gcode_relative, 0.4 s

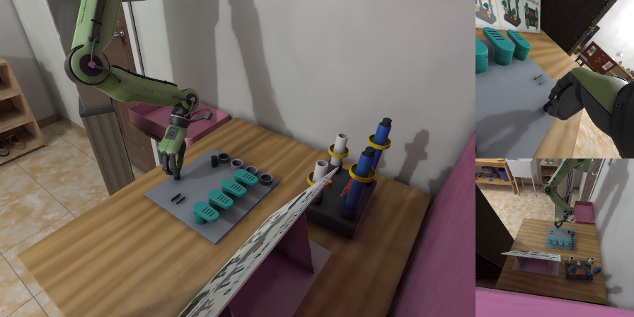R 81 -409 50, -7 -6 -100, -71 -70 9, 13, tips 15 32 124, 24 60 125, 6 60 125, -10 40 62. Base. Camera -30 -1159 662, 31 73 -61, 92 -39 0

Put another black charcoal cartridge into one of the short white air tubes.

G91 G1 X0.3 Y-0.2 Z19.8 A0.0 B0.0 C3.5 S0.0
M100 (thumb) -0.7 1.5 0.0
M100 (index) -0.8 -1.2 -0.1
M100 (middle) 0.2 -1.7 -0.5
M100 (ring) 0.0 0.0 -2.5
